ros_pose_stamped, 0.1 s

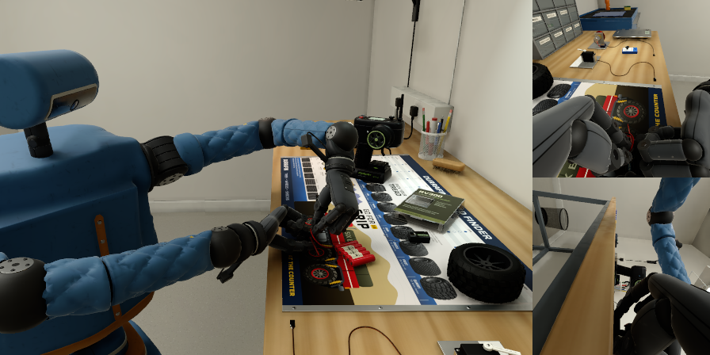R 463 389 917, 53 72 -44, -65 68 34, 10, tips 12 28 123, 25 65 125, 6 45 63, -14 42 57. L 480 398 938, -27 -45 -85, -94 30 15, 0, tips 16 -39 124, 24 -48 124, 6 -44 70, -13 -40 62. Camera 907 -133 1333, -69 63 -37, 68 73 -3
right_pose: {position: {x: 0.4635, y: 0.3889, z: 0.9170}, orientation: {x: -0.234, y: 0.817, z: 0.324, w: 0.415}}
right_gripper: {position: 0.0104}
right_thumb: {thumb_x: 0.0122, thumb_y: 0.0278, thumb_z: 0.1230}
right_index: {index_x: 0.0251, index_y: 0.0647, index_z: 0.1246}
right_middle: {middle_x: 0.0056, middle_y: 0.0448, middle_z: 0.0631}
right_ring: {ring_x: -0.0135, ring_y: 0.0425, ring_z: 0.0568}
left_pose: {position: {x: 0.4798, y: 0.3983, z: 0.9376}, orientation: {x: 0.585, y: -0.763, z: 0.099, w: 0.256}}
left_gripper: {position: 0.0000}
left_thumb: {thumb_x: 0.0158, thumb_y: -0.0390, thumb_z: 0.1238}
left_index: {index_x: 0.0235, index_y: -0.0476, index_z: 0.1239}
left_middle: {middle_x: 0.0056, middle_y: -0.0439, middle_z: 0.0703}
left_ring: {ring_x: -0.0132, ring_y: -0.0404, ring_z: 0.0621}

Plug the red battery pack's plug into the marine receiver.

right_pose: {position: {x: 0.4635, y: 0.3890, z: 0.9169}, orientation: {x: -0.234, y: 0.817, z: 0.324, w: 0.415}}
right_gripper: {position: 0.0000}
right_thumb: {thumb_x: 0.0188, thumb_y: 0.0528, thumb_z: 0.1147}
right_index: {index_x: 0.0233, index_y: 0.0404, index_z: 0.1146}
right_middle: {middle_x: 0.0056, middle_y: 0.0448, middle_z: 0.0630}
right_ring: {ring_x: -0.0133, ring_y: 0.0417, ring_z: 0.0575}
left_pose: {position: {x: 0.4802, y: 0.3975, z: 0.9368}, orientation: {x: 0.585, y: -0.763, z: 0.099, w: 0.256}}
left_thumb: {thumb_x: 0.0178, thumb_y: -0.0500, thumb_z: 0.1208}
left_index: {index_x: 0.0225, index_y: -0.0396, index_z: 0.1209}
left_middle: {middle_x: 0.0056, middle_y: -0.0439, middle_z: 0.0672}
left_ring: {ring_x: -0.0132, ring_y: -0.0404, ring_z: 0.0591}
